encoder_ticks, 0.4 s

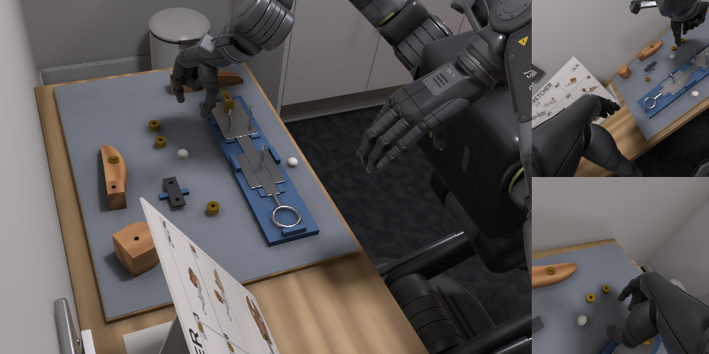R joints 145 32 -117 106 88 -93 125, 545 -185 98, 13 8 -99, 54 -84 0, 27, tips 15 18 124, 15 76 125, 6 44 74, -10 41 66, -22 39 60. L joints 138 35 -59 130 109 -114 99, 310 106 208, 0 0 -100, -100 0 0, 96, tips 15 12 123, 21 -106 124, 4 -106 125, -13 -107 122, -28 -104 102. Torso joints 142. Camera 715 605 718, -27 -66 -70, -95 30 9
3696,2407,718,3249,3044,992,3473,27,15,18,124,15,76,125,6,44,74,-10,41,66,-22,39,60,3621,2443,1374,3523,3285,756,3169,96,15,12,123,21,-106,124,4,-106,125,-13,-107,122,-28,-104,102,142

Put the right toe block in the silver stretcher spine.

3592,2309,763,3023,2999,1184,3036,27,15,18,124,15,75,125,6,44,74,-11,41,66,-21,39,59,3624,2443,1376,3522,3287,755,3170,96,15,12,123,21,-106,124,4,-106,125,-13,-107,122,-28,-104,102,142
